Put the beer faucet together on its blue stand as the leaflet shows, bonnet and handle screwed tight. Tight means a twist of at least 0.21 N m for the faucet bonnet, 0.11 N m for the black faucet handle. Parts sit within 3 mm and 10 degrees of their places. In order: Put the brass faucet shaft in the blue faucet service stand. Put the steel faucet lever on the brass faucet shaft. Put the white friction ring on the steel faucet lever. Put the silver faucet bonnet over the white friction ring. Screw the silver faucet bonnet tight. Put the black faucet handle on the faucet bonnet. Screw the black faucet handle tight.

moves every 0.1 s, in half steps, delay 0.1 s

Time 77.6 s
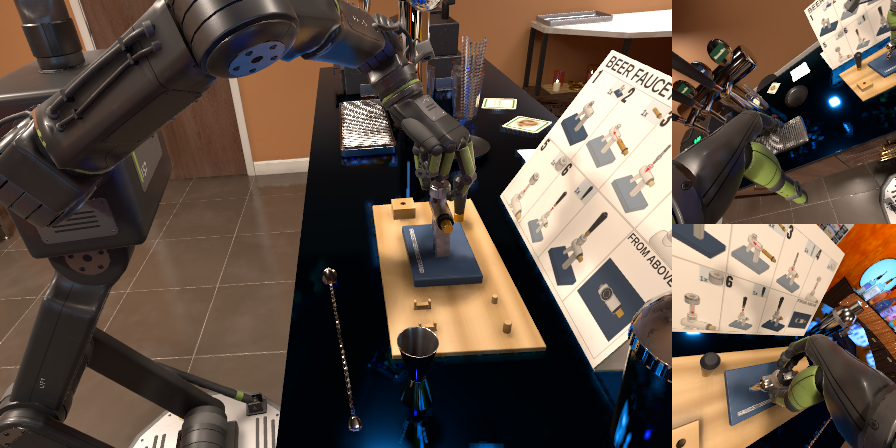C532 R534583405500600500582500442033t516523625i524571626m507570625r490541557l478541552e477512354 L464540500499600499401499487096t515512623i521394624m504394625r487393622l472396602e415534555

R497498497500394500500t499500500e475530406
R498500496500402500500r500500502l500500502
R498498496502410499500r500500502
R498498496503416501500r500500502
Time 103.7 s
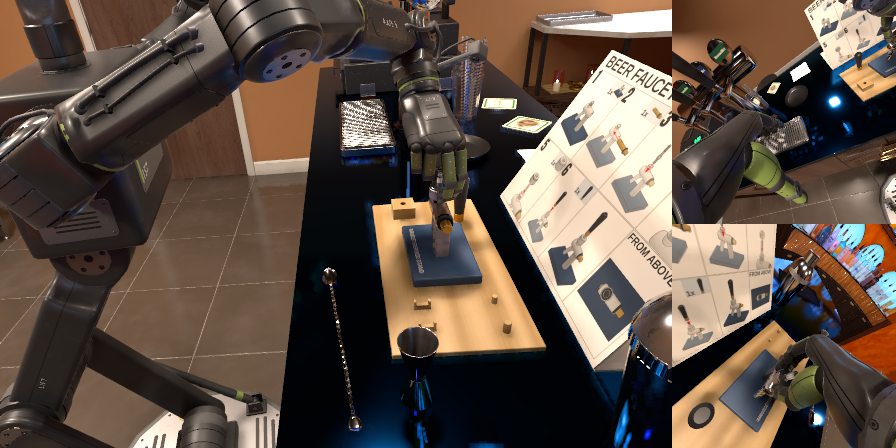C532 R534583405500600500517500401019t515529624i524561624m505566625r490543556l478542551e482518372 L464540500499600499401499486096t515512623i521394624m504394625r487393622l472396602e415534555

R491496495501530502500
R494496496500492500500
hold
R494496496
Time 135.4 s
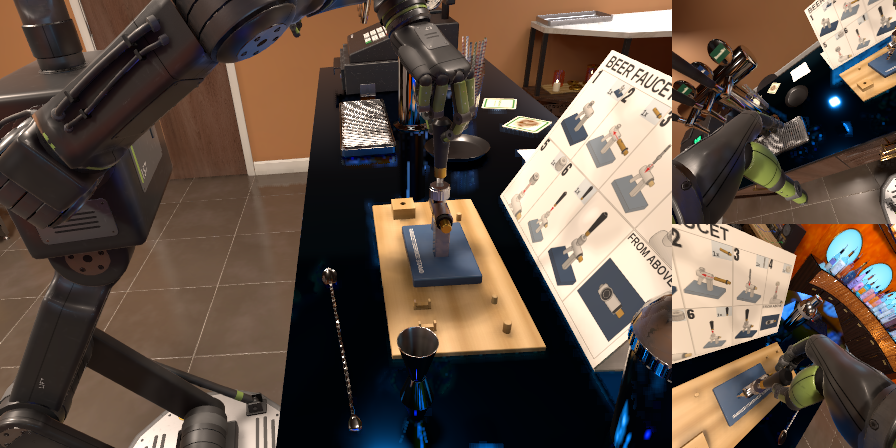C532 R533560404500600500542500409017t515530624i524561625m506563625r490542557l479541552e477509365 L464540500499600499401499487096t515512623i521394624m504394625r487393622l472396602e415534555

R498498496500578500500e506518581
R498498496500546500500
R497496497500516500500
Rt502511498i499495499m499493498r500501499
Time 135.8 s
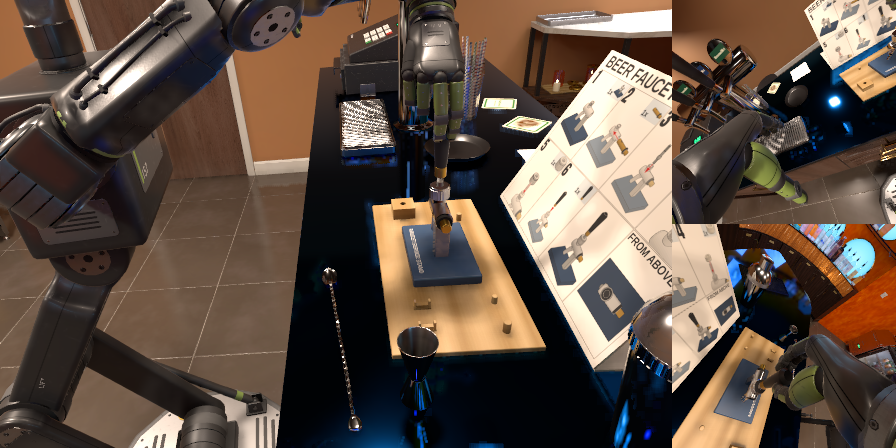C532 R534560404500600500488500401017t515530624i524561625m506563625r490542556l478542551e478511381 L464540500499600499401499487096t515512623i521394624m504394625r487393622l472396602e415534555

Rt501509498i499497499m499494498
hold
R499498498500498500500t501508498m500495498
R497498499500484500500t501503499i500498499m500498499e492486497
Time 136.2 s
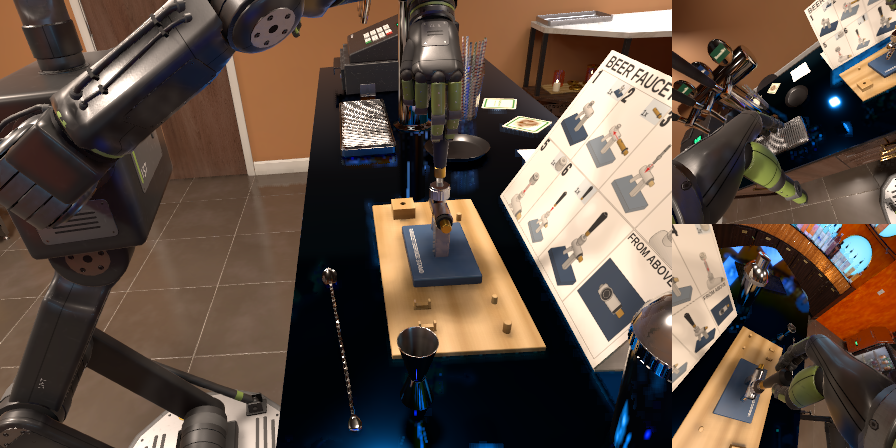C532 R533560404500600500487500401018t515530624i524562625m506563625r490543556l478542551e478511381 L464540500499600499401499487096t515512623i521394624m504394625r487393622l472396602e415534555

R497496499500464500500t500499500i500501500m500501500
R497496497500436500500t500497500i500503500m500503500
R497498497502410499500t500496500i500505500m500505500
R497496497502396499500e471466412
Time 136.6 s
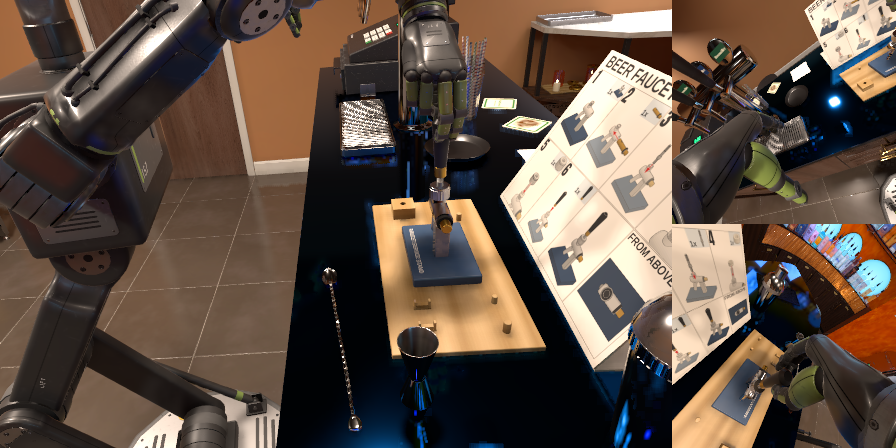C532 R534560404499600499514499401021t515528624i524563625m506565626r490543556l478542551e475507376 L464540500499600499401499486096t515512623i521394624m504394625r487393622l472396602e415534555

R497496497502392499500i500503500r500498502l500499502
R497498499500394500500i500502500r500497504l501497503
R497500499500394500500r500500505l500499504e481512399
R497500499502394499500r500499504l500499503
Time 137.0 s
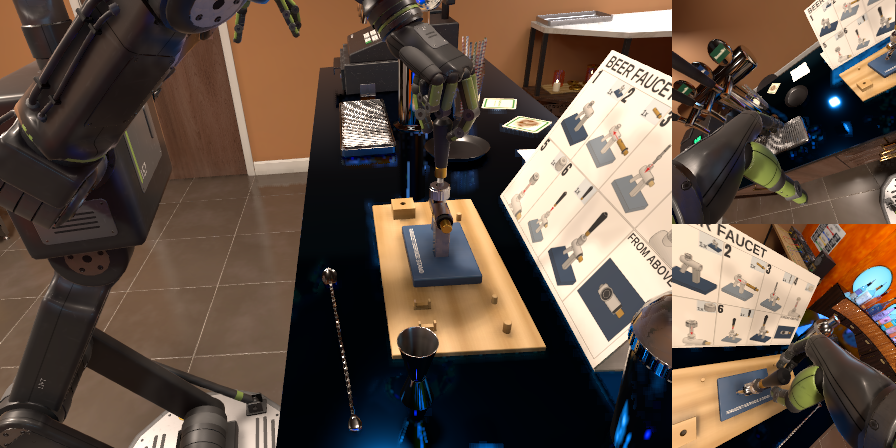C532 R533560404500600500581500441028t515525624i524568625m506569625r490541558l478540552e470502355 L464540500499600499401499487096t515512623i521394624m504394625r487393622l472396602e415534555

R497498499502394499500m501500500r500501504l500499505e487540403
R498498496500398500500r499501503
R498500495501400502500r500500503l501500504
R500500496503402501500r500500502
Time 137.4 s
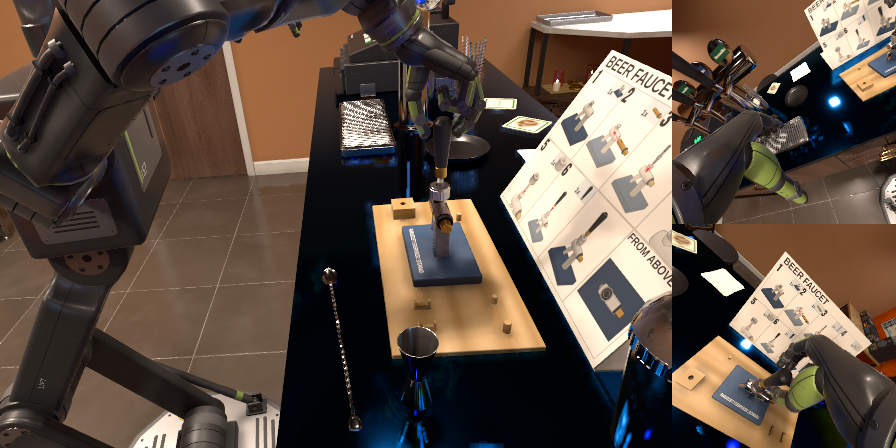C532 R533560405500600499599500516029t515525624i524568625m506569625r490541563l478539558e467510335 L464540500499600499401499487096t515512623i521394624m504394625r487393622l472396602e415534555

R501498497503406501500e525584467
R500498496500406500500r500499501e539596489
R499502494500404500500e545592513
R498502495501400502500r500499501
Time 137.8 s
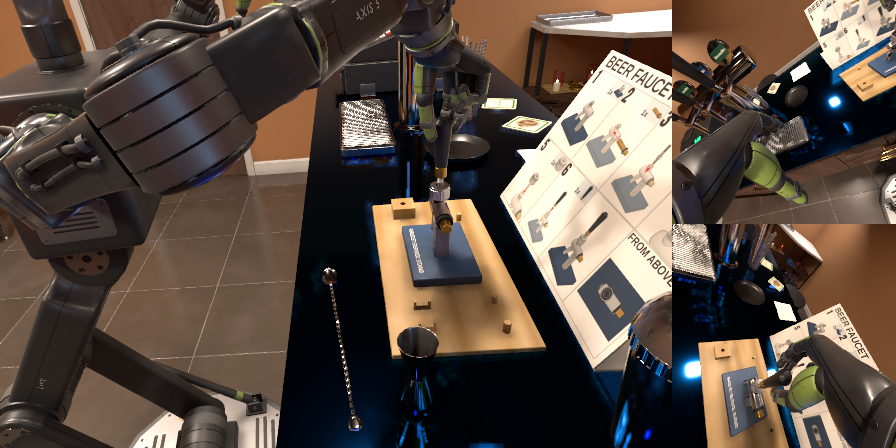C532 R533559404500600499563501578029t515525624i524568625m507569625r490541565l479539560e472527328 L464540499499600499401499486096t515512623i521394624m504394625r487393622l472396602e415534555

R497500497501394502500
R496496502502406499500
R496498502502446499500
hold
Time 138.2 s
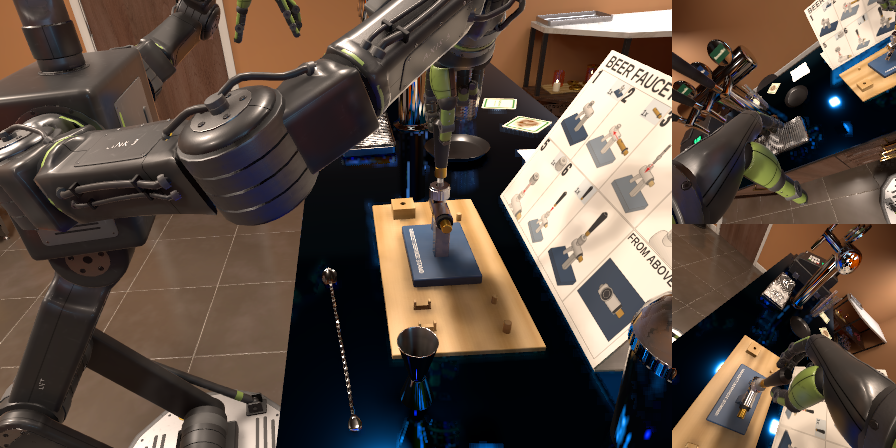C532 R533560404500600500495500600029t515525624i524568625m507569625r490540566l479539560e481537338 L464540499499600499401499487096t515512623i521394624m504394625r487393622l472396602e415534555

R497498497498498501500
hold
hold
hold
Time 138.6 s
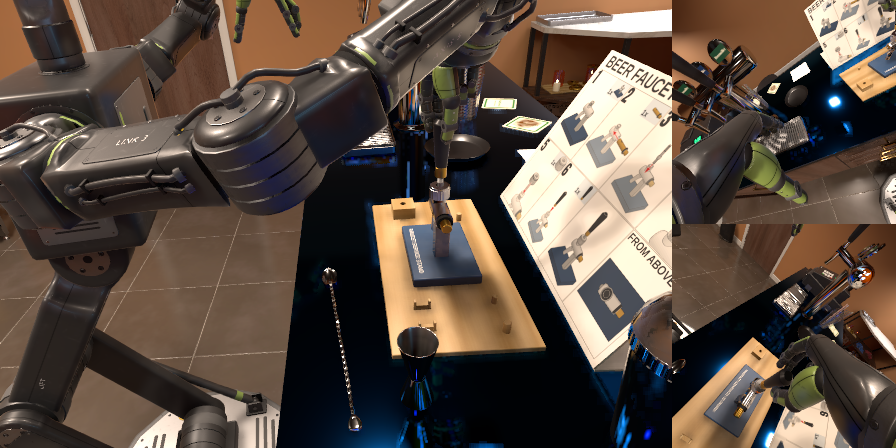C532 R533559404500600500486500599029t515525624i524568625m507569625r490540566l479539560e482537340 L464540499499600499401499487096t515512623i521394624m504394625r487393622l472396602e415534555

hold
R498500501
hold
hold
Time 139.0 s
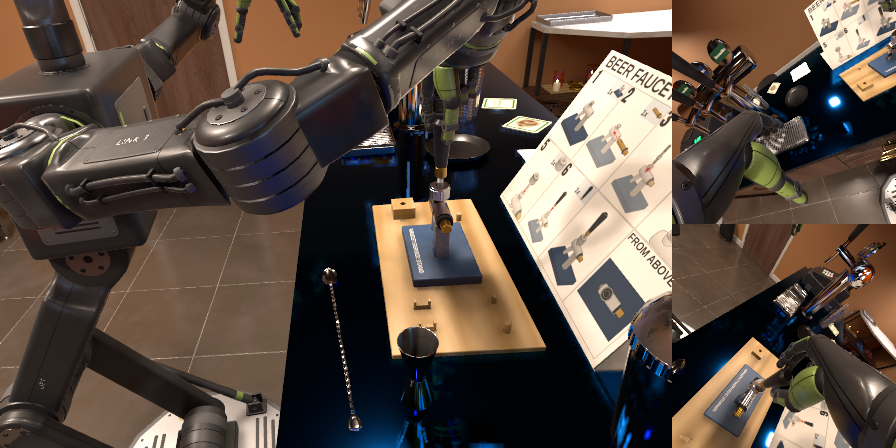C532 R533560404500600500487500599029t515525624i524568625m507569625r490540566l479539560e482537341 L464540500499600499401499486096t515512623i521394624m504394625r487393622l472396602e415535555

R497498499500506500500t500502500i500499500m500497500
R497498499500514500500t500505500i500497500m500495500
R497498499500524500500m500495500
R497498499500536500500t500504500i500496500m500495500e482490469
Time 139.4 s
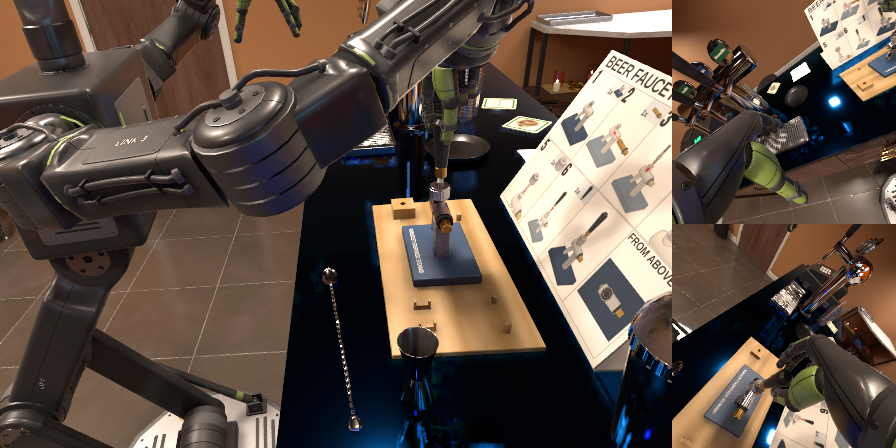C532 R533560404499600500492500600025t515527624i524567625m507566626r490540566l479539560e482537340 L464540500499600499401499487096t515512623i521394624m504394625r487393622l472396602e415535555

R498498496499564498500t500499500i500496500m500499499
R497498497499592498500
R497498499502600499500t500505499i499500500m499497499l500500499
R498496501502600499500t501511497i499499499m499494498r500500497l500500497
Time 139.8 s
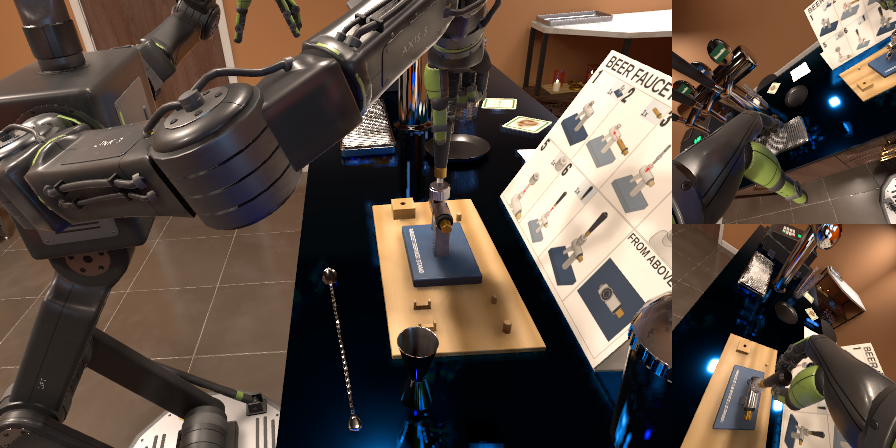C532 R533560404500600499537501593021t515527624i524563625m507564625r490540566l479539560e476534330 L464540499499600499401499487096t515512623i521394624m504394625r487393622l472396602e415534555

R499496503502598499500t502516496i499496499m499492498e481454497
R499496503502598499500t502513496i499495498m500492497r500500497l501500497
R496496502500598500500i499494498r500500497l501501498
R498496501500604500500m500491497r500500497l501501498
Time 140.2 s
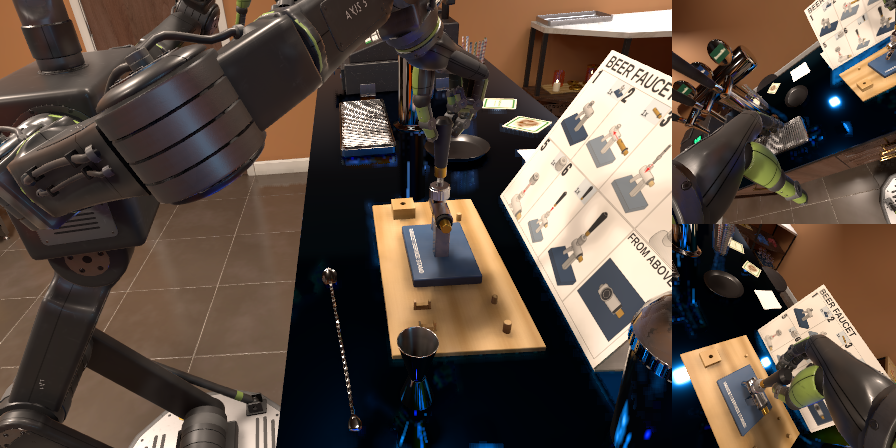C532 R533560404500600500590500544018t515530624i523563625m506563625r490540563l479539557e472525329 L464540499499600499401499486096t515512623i521394624m504394625r487393622l472396602e415534555

R498496501500608500500r500500497l500500498e518452573
R497496499500608500500t501513497r500500497l500500498
R499496498498608501500
R497498499499608503500m500492497r500501498l500501498e521476605
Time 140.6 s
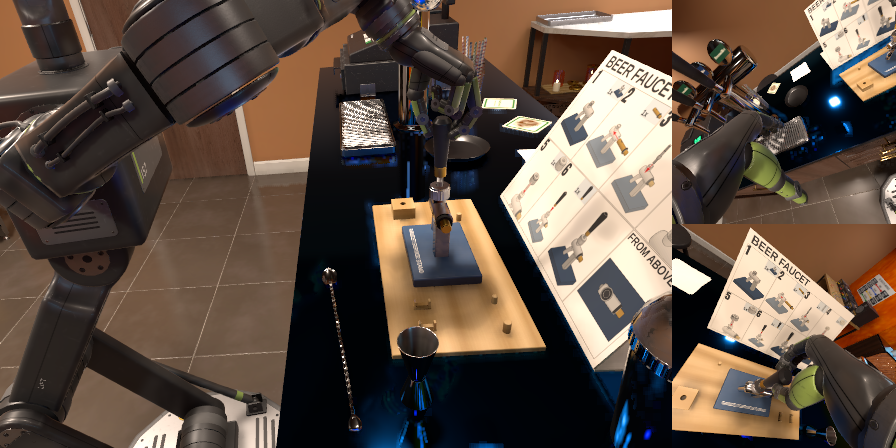C532 R533560404500600501595500468018t515530624i523563624m506562625r490540560l479540554e475516342 L464540500499600499401499487096t515512623i521394624m504394625r487393622l472396602e415534555

R496500500499608503500e507464613
R497498497498608501500e503472615
R497496497500602500500r499501499l500501499
R497498497500592500500e510514590
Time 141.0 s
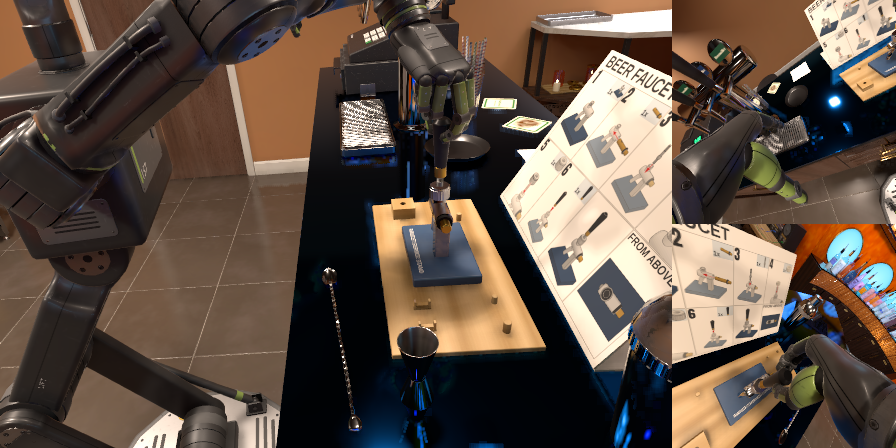C532 R533560404500600500543500409018t514530624i523563624m507563625r491541558l479541552e477510365 L464540500499600499401499487096t515512623i521394624m504394625r487393622l472396602e415534555

R498500496498578501500e497502591
R497496499500546500500i500496499r500501499l500500499
Re496500526
R498498495500502500500t502511497i500497499m499493497r500501499
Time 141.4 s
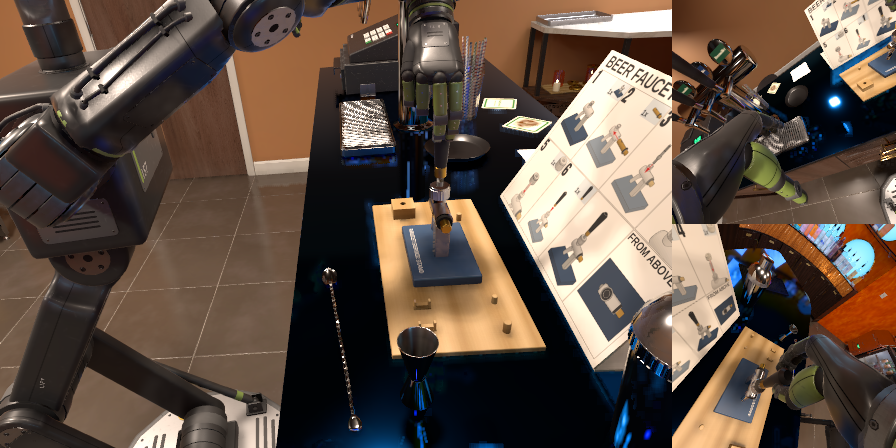C532 R533560405500600500488500401018t514530624i523563624m507563626r490542557l478542551e478511381 L464540500499600499401499487096t515512623i521394624m504394625r487393622l472396602e415534555

Rt502508498i499498500r500501499
hold
hold
R497498499t500509498i500497499m500494497
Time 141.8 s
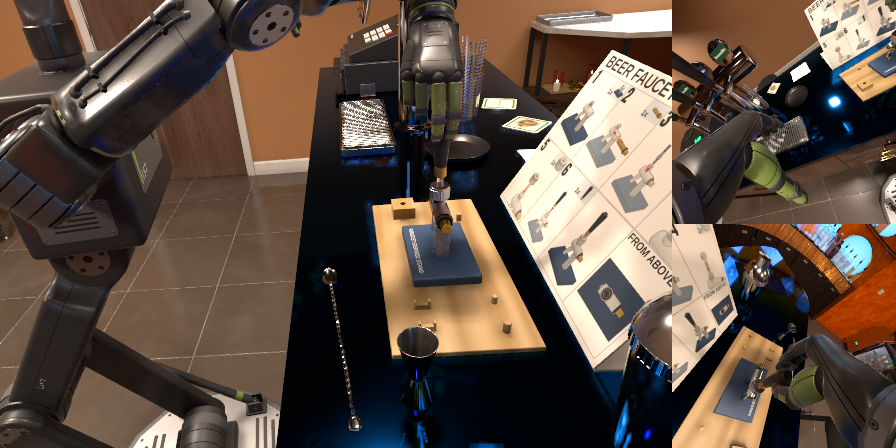C532 R533560404500600500487500401018t515530624i523563625m506563625r490543556l478542551e477511382 L464540500499600499401499487096t515512623i521394624m504394625r487393622l472396602e415534554

hold
R494496496
hold
hold
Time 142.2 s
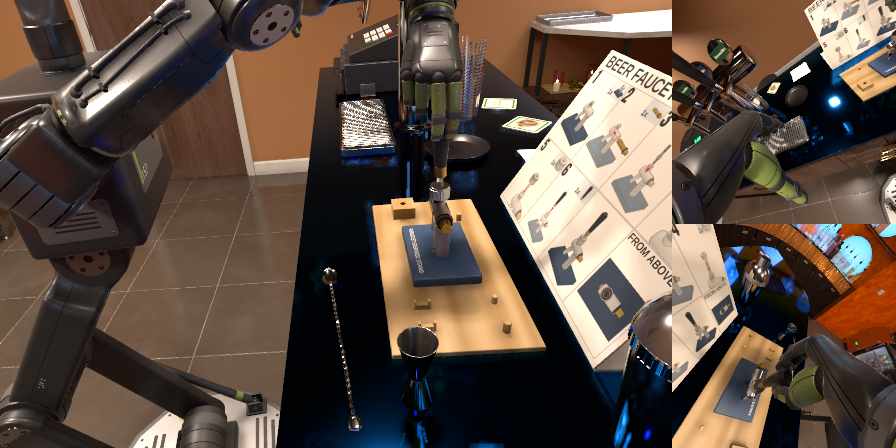C532 R533560404500600500487500401018t515529624i524563625m506563625r490543556l478542551e477511381 L464540500499600499401499487096t515512623i521394624m504394625r487393622l472396602e415534555

hold
R499498498500480500500t500504499i500499500m500497499
R499498498500458500500t501500500i500500501m500499500
R497496497502430499500t500498500i500502500m500502500
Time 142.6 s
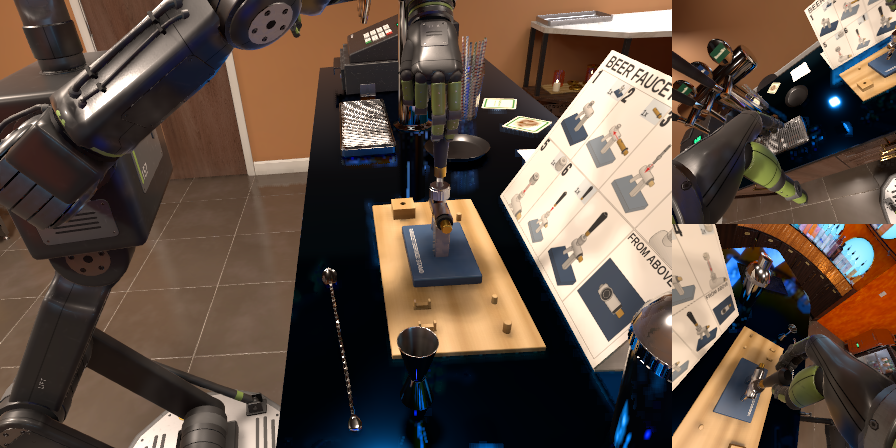C532 R533560404500600500493500400019t515529624i524563625m506563625r490543556l478542551e477510380 L464540500499600499401499487096t515512623i521394624m504394625r487393622l472396602e415534555

R497496497502406499500t500496500i500504500m500504500e473458426
R497496497500394500500
R497498497500394500500i500502500m500504500r500500501l500500501
R497500499502394499500i500501500r500498504l500499504e477500401
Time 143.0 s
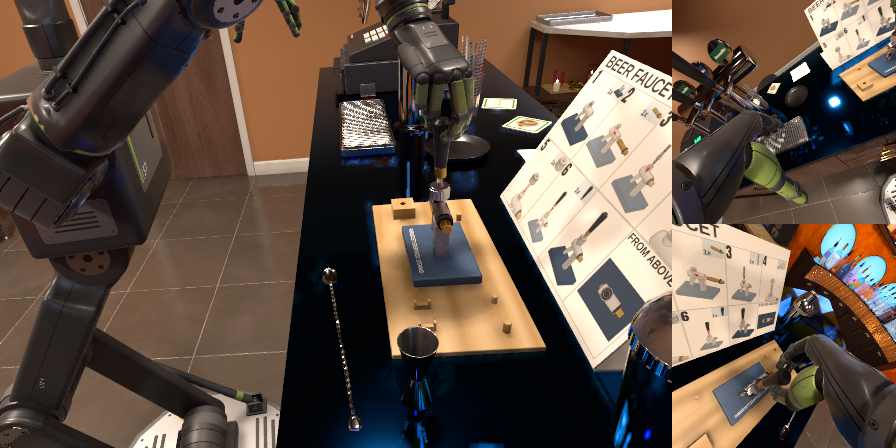C532 R533560404500600500555500416026t515526624i524567625m506566625r490543556l478542551e472502365 L464540500499600499401499487096t515512623i521394624m504394625r487393622l472396602e415534555

R497498499502394499500i500501500r500499504l500499503
R497498499500394500500r500498506l501498505
R497498497500394500500i500501500l500500503e489542408
R498498496502398499500r500500504l500500503
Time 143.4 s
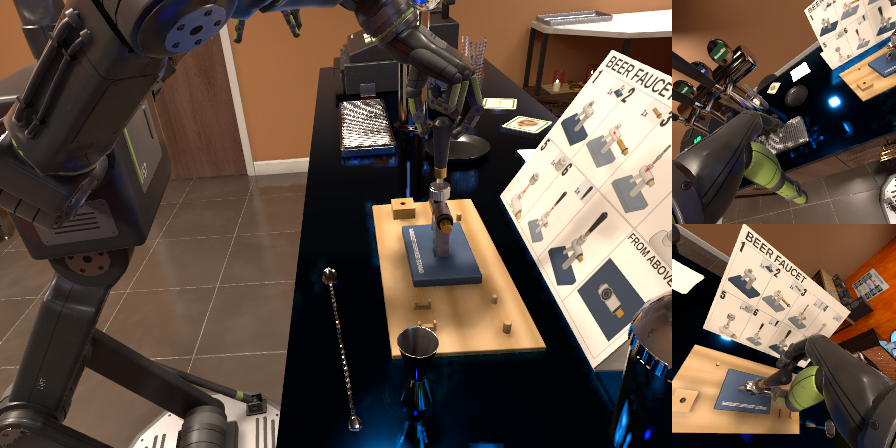C532 R533560405500600499598500482028t515525624i524568625m506569625r490541560l478540555e468506343 L464540500499600499401499487096t515512623i521394624m504394625r487393622l472396602e415535555

R498500496503402501500r500500502l500500502
R498500496501406502500r500500502
R500500496500406500500r500500502e529586472
R501500497500406500500r500500502l501500501e545602493
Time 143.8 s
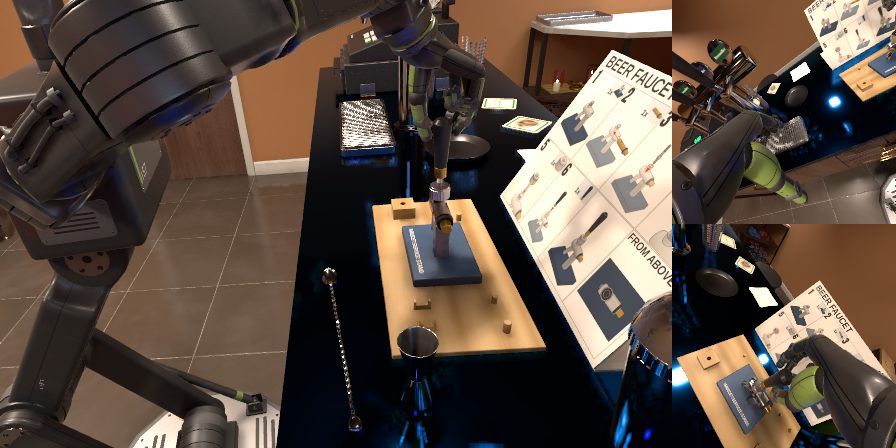C532 R532560405500600499584501554029t515525624i524568625m506569625r490540564l478540558e468517329 L464540499499600499401499487096t515512623i521394624m504394625r487393622l472396602e415534555

R499502494501402502500e547590516
R498500495501398502500
R497498499500394500500l500499501
R496498502500412500500
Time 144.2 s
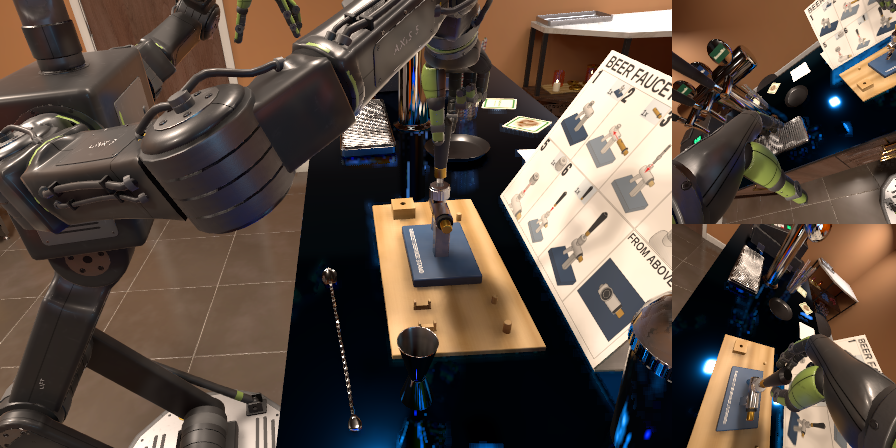C532 R533560404499600499527501596029t515525624i524569625m506569625r490540566l479540559e477535332 L464540499499600499401499486096t515512623i521394624m504394625r487393622l472396602e415535555

R496498502501454502500
R496498500500488500500
hold
hold
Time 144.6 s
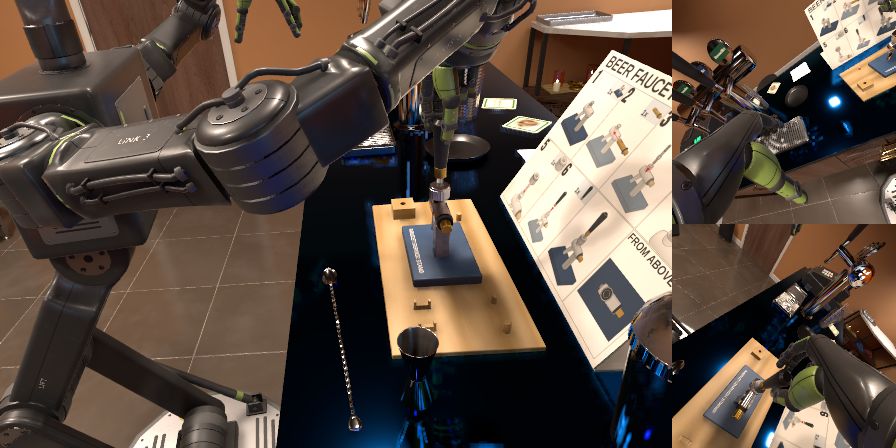C532 R533560405499600500487500599029t515525624i524569625m506569625r490540566l478539560e482537340 L464540500499600499401499487096t515512623i521394624m504394625r487393622l472396602e415534555

R500498496500506500500t500505500i500495500m500495500
R501498497500512500500
R499498498500524500500t500505500i500495500m500495500
R497498497500538500500t500502500i500499500m500499500e483492468
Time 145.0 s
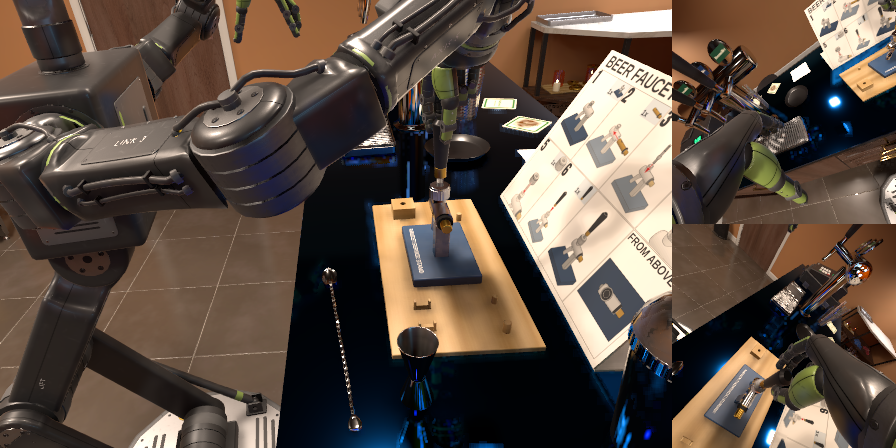C532 R533560404500600500491500600022t515528625i524565625m506565626r490540566l478539560e482537339 L464540500499600499401499486096t515512623i521394624m504394625r487393622l472396602e415534555

R498498496499566498500t501507498i499498499m500497498r500500498l500500499
R498498496499590498500t501511497i499496499m500495498r500500497l501500497
R497498499500600500500t501512496i499495498m500494497
R496498502502598499500t501512496i499495498m500493497r500500497l501501497e472462477
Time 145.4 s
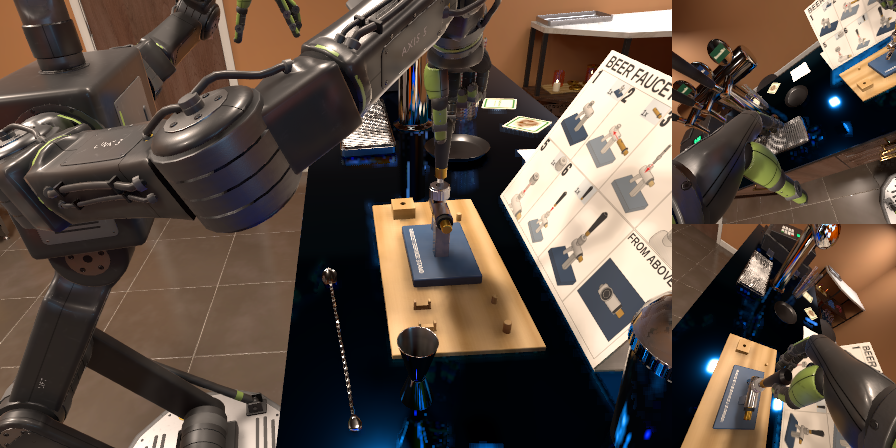C532 R533560404500600499537501593019t515530624i524563625m506565625r490540565l479539559e476534330 L464540499499600499401499487096t515512623i521394624m504394625r487393622l472396602e415534555

R497498503502598499500t501513496i499494498m499491497r500500497l501501497
R498496501502598499500m499492498r500500497
R498496501500600500500r500500497l500500498e503450536
R498496501500604500500
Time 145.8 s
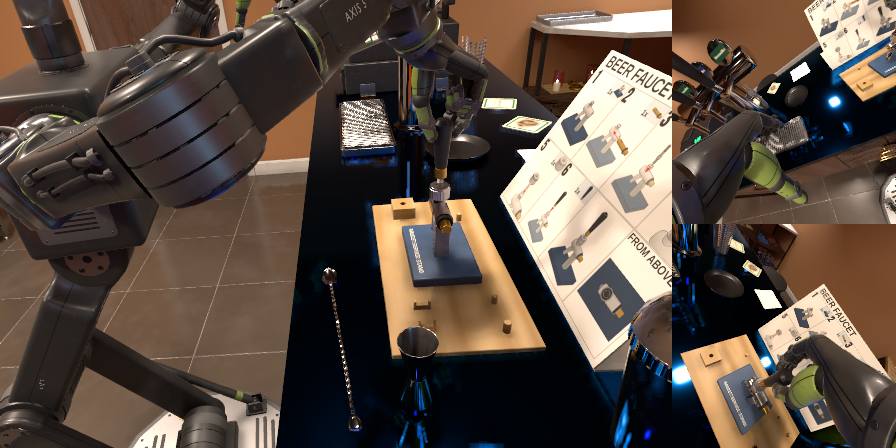C532 R533560404500600500590500544018t515531624i524563625m506564625r490540561l479540555e472526328 L464540499499600499401499486096t515512623i521394624m504394625r487393622l472396602e415534555

R498496501500606500500r500501497l500500498
R498498501500606500500e522460587
R499498498500608500500
R497498499498610501500m500492497r499501498l500501499e520474603
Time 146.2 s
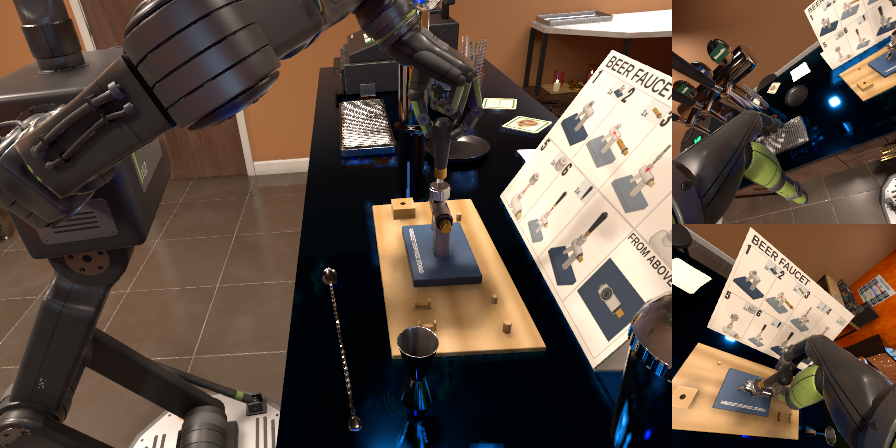C532 R533560404500600500595500468018t514531624i524562625m506564625r490541558l479540553e475516342 L464540500499600499401499486096t515512623i521394624m504394625r487393622l472396602e415534555

R496500500499608503500e509466612
R497498499499608503500e495462621
R497496499500602500500r500502499l500501499e500486607
R497496497500592500500
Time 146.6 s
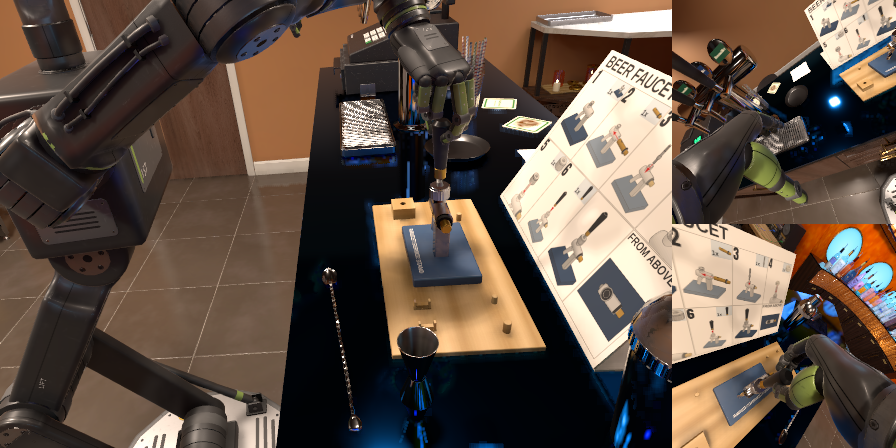C532 R533560404500600500542500409018t514531624i524562625m506564625r490542556l478541552e477509365 L464540500499600499401499487096t515512623i521394624m504394625r487393622l472396602e415534555

R498500495500578500500e505516579
R498500496500546500500
R497496499500514500500
Rt502510497i499496499m500493497
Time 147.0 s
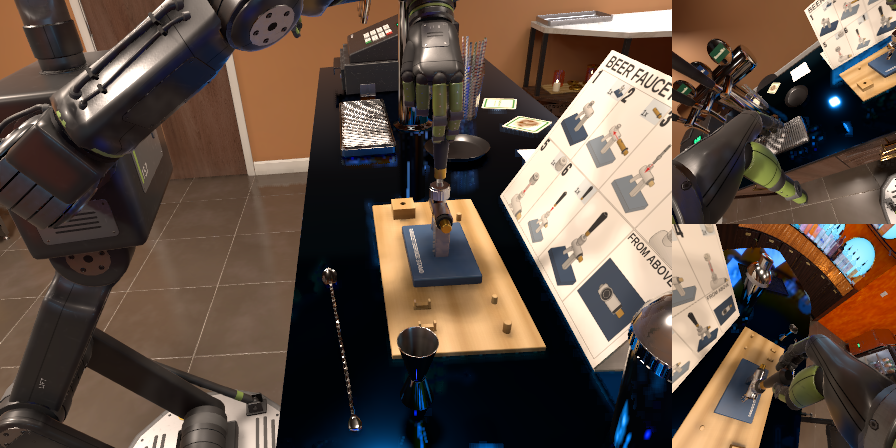C532 R534560404500600500488500401018t514531624i524562625m506564625r490543556l478542551e477511381 L464540500499600499401499487096t515512623i521394624m504394625r487393622l472396602e415534554

R497496497500500500500
hold
hold
hold
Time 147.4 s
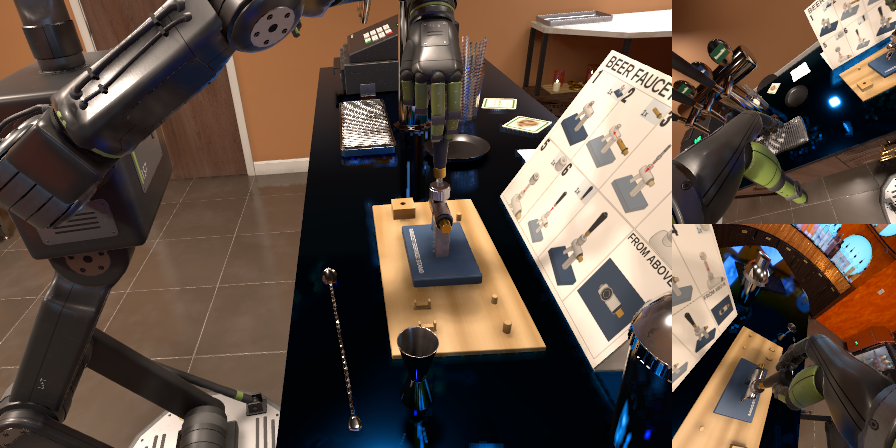C532 R533560404500600500487500401018t515530624i523563625m506564625r490543556l478542551e478511381 L464540500499600499401499487096t515512623i521394624m504394625r487393622l472396602e415534555

R497498497500480500500t501509498i500497499m500495498
R497498497500456500500t500503499i500499499m500498499e486472473
R497498497500428500500t500499500i500501500m500501500
R497496497500406500500t500497500i500503500m500503500
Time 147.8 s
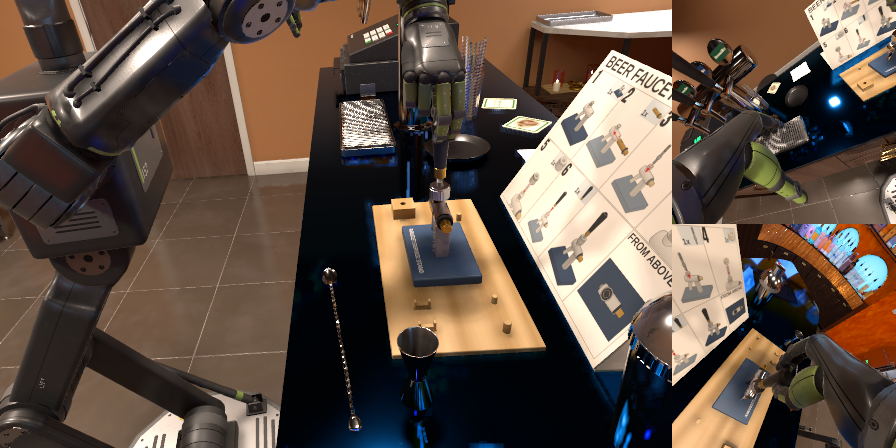C532 R533560404500600500509500400019t515530624i524563625m506564625r490543556l478542551e476508378 L464540500499600499401499487096t515512623i521394624m504394625r487393622l472396602e415534555

R497496497502396499500t500497500i500504500m500503500e473470411
R497498499502392499500
R497498499500394500500m500502500r500499502l500499501
R499498498500394500500t500499500i500501501r500498504l500499504e481514399
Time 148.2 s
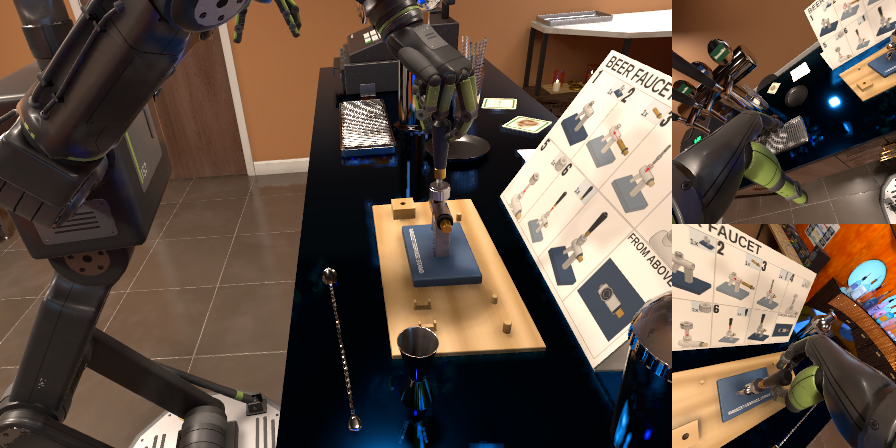C532 R533560404500600500577500437026t515527624i524567625m506568625r490543556l478542551e471502359 L464540500499600499401499487096t515512623i521394624m504394625r487393622l472396602e415534555

R499498498503394501500t500499500i500501501r500496505l500499503
R497498497503394501500r500498506l501499505
R496500495502398499500i500501500r500500504l500500503e492552420
R498500496502402499500t500499501r500501503l500500503
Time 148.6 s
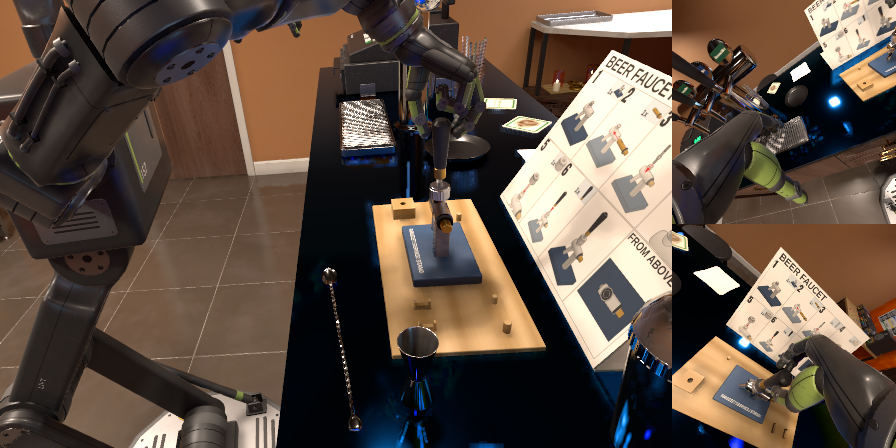C532 R533560405499600499599501511028t515526624i524568625m506569625r490540562l478540556e468508338 L464540500499600499401499487096t515512623i521394624m504394625r487393622l472396602e415534555

R499500498500404500500r500500502l500500502e514570454
R501500497501406502500r500500502e531590471
R500500496501406502500r500500502e543600494
R499502494501402502500l501500501e544588515
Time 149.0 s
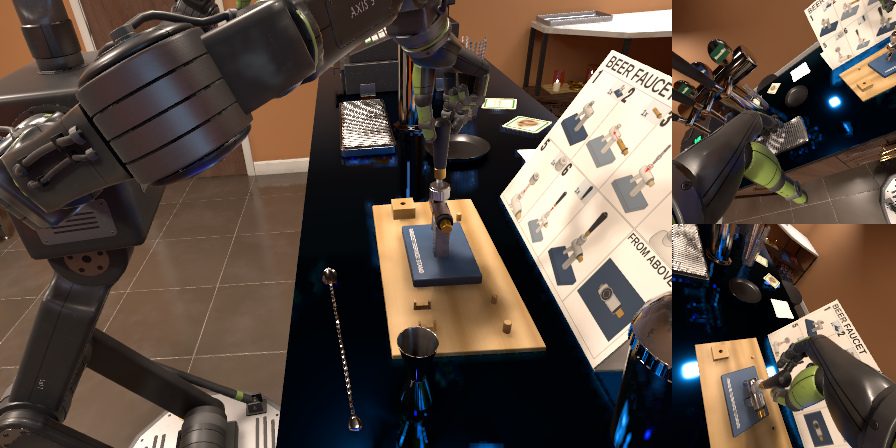C532 R533560405500600499567501574029t515525625i524569625m506569625r490540565l478540558e470523328 L464540499499600499401499486096t515512623i521394624m504394625r487393622l472396602e415534555

R498500495501398502500
R497498499500394500500l500499501
R496498500502412499500l500499501
R495500502502454499500
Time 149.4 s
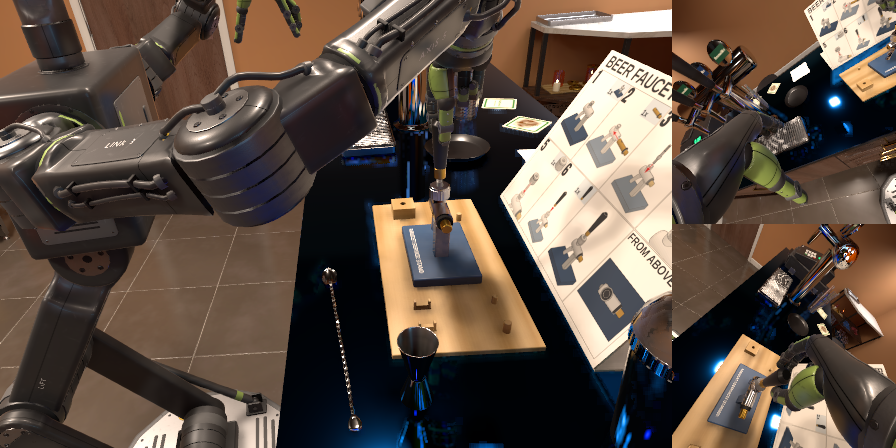C532 R533560404500600500498500600029t515525625i524569625m506569625r490541566l478539559e480536336 L464540499499600499401499487096t515512623i521394624m504394625r487393622l472396602e415534555

R496498500
hold
hold
hold
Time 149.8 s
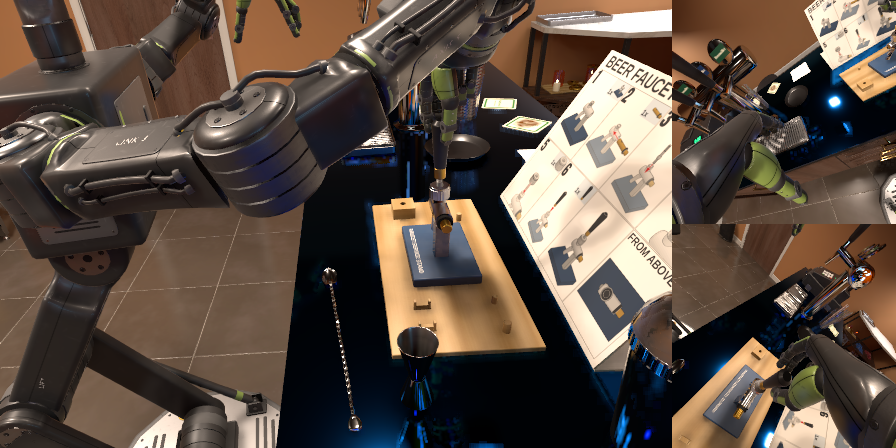C532 R533560404500600500486500599029t515525625i524569625m506569625r490541566l479539560e482537340 L464540500499600499401499487096t515512623i521394624m504394625r487393622l472396602e415534555

hold
R502500499
hold
hold
